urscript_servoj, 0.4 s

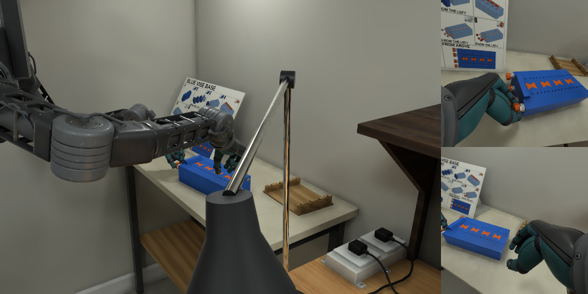R joints 72 54 -81 91 90 -43 19, 609 -184 144, -14 35 -93, 93 36 0, 20, tips 15 29 124, 24 64 125, 6 64 125, -10 40 66. L joints 12 29 -29 111 24 -64 79, 535 104 54, 10 -65 -75, -89 -40 23, 6, tips 15 -31 124, 15 -60 126, 7 -43 68, -10 -40 60. Torso joints 428. Base. Camera 271 -1178 595, 29 89 -34, 95 -31 0
servoj([1.2566, 0.9353, -1.4179, 1.5931, 1.5625, -0.7528, 0.3280]) # right
rq_move(201) # right
set_thumb([0.015, 0.029, 0.124]) # right
set_index([0.024, 0.064, 0.125]) # right
set_middle([0.006, 0.064, 0.125]) # right
set_ring([-0.010, 0.040, 0.066]) # right
servoj([0.2161, 0.5001, -0.5055, 1.9448, 0.4107, -1.1235, 1.3790]) # left
rq_move(238) # left
set_thumb([0.015, -0.031, 0.124]) # left
set_index([0.015, -0.060, 0.126]) # left
set_middle([0.007, -0.043, 0.068]) # left
set_ring([-0.010, -0.040, 0.060]) # left
set_torso([0.428])
set_base([0.000, 0.000, 0.0000])

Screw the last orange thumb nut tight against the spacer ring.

rq_move(200) # right
servoj([0.1239, 0.5006, -0.5350, 2.0047, 0.1316, -0.9796, 1.4072]) # left
rq_move(255) # left
set_thumb([0.017, -0.051, 0.117]) # left
set_index([0.019, -0.040, 0.118]) # left
set_middle([0.007, -0.043, 0.064]) # left
set_ring([-0.010, -0.041, 0.057]) # left
